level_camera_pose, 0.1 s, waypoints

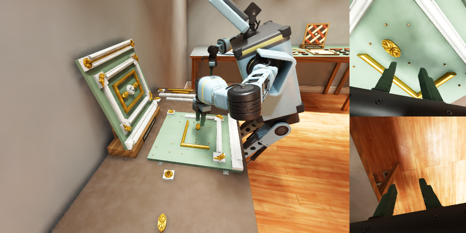R 305 525 1489, 0 100 0, 18 0 98, 44. L 114 529 760, -5 100 -2, 34 0 -94, 44. Base. Camera 623, -3 54 84, 100 5 0
R576631622500600500518500598044 L528632440495600498534500406044 B500500500

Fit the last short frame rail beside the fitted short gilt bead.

R576631622499600500518500598044 L525632469496600501479500402044 B501499500
